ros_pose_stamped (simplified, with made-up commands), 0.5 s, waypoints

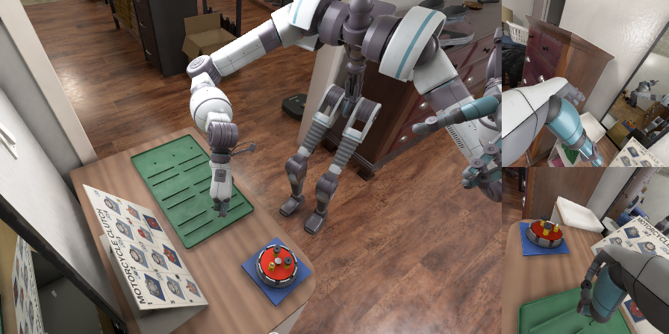R 744 -34 97, 1 1 -100, 83 56 2, 9, tips 24 36 133, 27 76 135, 9 56 78. L 598 407 557, 67 -50 -54, -64 -76 -9, 119, tips 21 13 152, 30 -130 154, 6 -130 154. Base. Camera 1135 363 899, -54 -41 -73, -64 76 5
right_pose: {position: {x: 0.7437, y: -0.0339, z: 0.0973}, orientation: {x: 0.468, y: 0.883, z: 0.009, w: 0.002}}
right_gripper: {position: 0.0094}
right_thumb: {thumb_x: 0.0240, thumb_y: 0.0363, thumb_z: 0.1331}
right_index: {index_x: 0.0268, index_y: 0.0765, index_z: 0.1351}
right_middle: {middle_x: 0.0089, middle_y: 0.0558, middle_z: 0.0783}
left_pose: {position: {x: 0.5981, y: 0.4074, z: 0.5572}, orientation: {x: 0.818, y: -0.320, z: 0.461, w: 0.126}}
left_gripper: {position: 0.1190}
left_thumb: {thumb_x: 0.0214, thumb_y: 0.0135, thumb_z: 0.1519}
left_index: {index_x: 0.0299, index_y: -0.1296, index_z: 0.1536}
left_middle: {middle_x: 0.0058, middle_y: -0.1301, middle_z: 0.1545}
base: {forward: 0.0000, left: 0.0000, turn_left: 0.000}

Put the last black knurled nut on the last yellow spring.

right_pose: {position: {x: 0.7834, y: 0.1576, z: 0.1066}, orientation: {x: 0.336, y: 0.942, z: 0.012, w: 0.004}}
right_gripper: {position: 0.0000}
right_thumb: {thumb_x: 0.0247, thumb_y: 0.0397, thumb_z: 0.1320}
right_index: {index_x: 0.0274, index_y: 0.0728, index_z: 0.1338}
right_middle: {middle_x: 0.0089, middle_y: 0.0554, middle_z: 0.0790}
left_pose: {position: {x: 0.5979, y: 0.4075, z: 0.5574}, orientation: {x: 0.818, y: -0.320, z: 0.461, w: 0.126}}
